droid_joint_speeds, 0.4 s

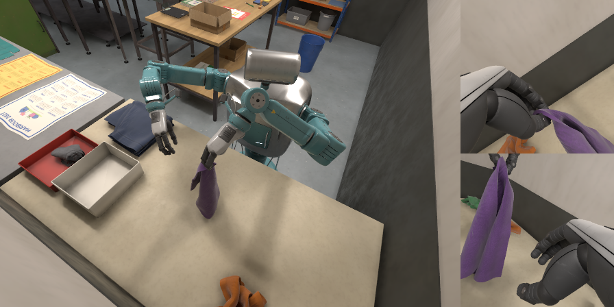R joints 120 53 -79 100 105 -55 24, 586 -137 1057, -1 44 -90, 84 48 23, 43, tips 15 18 124, 21 76 125, 4 76 125. L joints 132 22 -74 85 71 -89 68, 621 57 1155, 21 -19 -96, -98 -5 -21, 0, tips 17 -41 123, 23 -55 125, 5 -53 123. Torso joints 155. Base. Camera 923 282 1684, -55 -29 -79, -54 84 7

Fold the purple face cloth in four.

[-0.05, 0.21, -0.09, 0.36, -0.41, 0.31, 0.88, 0.55, 0.000, 0.000, 0.000, 0.000, 0.000, 0.000, 0.000, 0.000, 0.000, 0.08, -0.06, -0.01, -0.08, 0.01, -0.08, -0.10, 1.00, 0.000, 0.000, 0.000, 0.000, 0.000, 0.000, 0.000, 0.000, 0.000, 0.000, 0.000, 0.000, 0.000]
